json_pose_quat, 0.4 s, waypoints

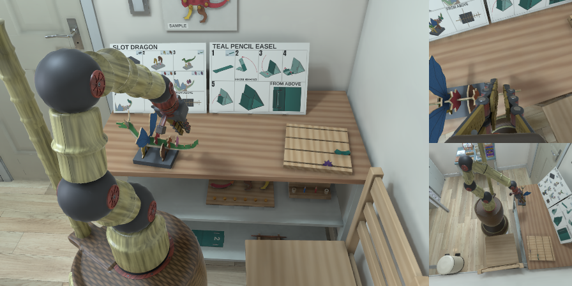R 419 151 905, 46 14 -88, 28 -96 -1, 10. Base. Camera -315 -550 1691, 60 47 -65, 59 -81 -4
{"arm": {"position": [0.419, 0.151, 0.905], "rotation": [0.039, -0.959, -0.137, -0.247], "gripper": 0.010}, "base": [0.000, 0.000, 0.000]}

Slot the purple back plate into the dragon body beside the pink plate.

{"arm": {"position": [0.493, 0.021, 0.898], "rotation": [-0.011, -0.979, 0.068, -0.191], "gripper": 0.028}}
